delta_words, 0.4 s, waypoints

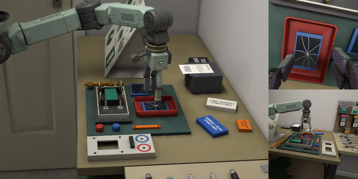R 83 691 1301, 0 100 0, -28 0 96, 65. Camera 767, 1 47 88, 100 -2 0

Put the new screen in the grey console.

R left 34 up 9 away 91 ccw 49
